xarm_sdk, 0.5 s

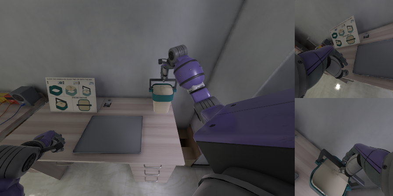R 523 -493 337, 3 2 -100, 88 -47 2, 9, tips 16 32 124, 20 58 126, 4 56 125, -13 53 122. L 492 143 221, 13 -3 -99, -99 1 -13, 13, tips 15 -33 124, 24 -61 125, 6 -61 125, -10 -40 66. Base. Head -36 40. Camera 99 -50 672, 62 -45 -64, -59 -81 0
right.set_servo_cartesian([522.9, -492.9, 336.6, 179.0, -1.6, 62.1])
right.set_gripper_position(83)
right.move_thumb(16.2, 32.3, 124.1)
right.move_index(20.0, 57.7, 125.5)
right.move_middle(3.5, 55.5, 124.7)
right.move_ring(-12.6, 52.9, 121.6)
left.set_servo_cartesian([491.6, 143.1, 220.8, -172.6, -1.6, -90.9])
left.set_gripper_position(114)
left.move_thumb(14.8, -32.8, 124.1)
left.move_index(24.1, -60.6, 125.4)
left.move_middle(6.4, -60.7, 125.0)
left.move_ring(-9.8, -40.3, 66.1)
base.move(0.0, 0.0, 0.0)
head.move(-36.0, 39.9)

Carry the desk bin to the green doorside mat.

right.set_servo_cartesian([535.1, -456.0, 390.0, 179.2, -1.4, 82.5])
right.set_gripper_position(0)
right.move_thumb(17.0, 70.4, 105.2)
right.move_index(19.4, 34.0, 114.1)
right.move_middle(4.9, 45.3, 119.0)
right.move_ring(-12.1, 47.4, 119.3)
left.set_servo_cartesian([491.3, 143.3, 220.1, -172.7, -1.7, -90.9])
left.set_gripper_position(118)
left.move_thumb(14.7, -33.0, 124.0)
left.move_index(24.0, -61.3, 125.3)
left.move_ring(-9.8, -40.6, 66.0)
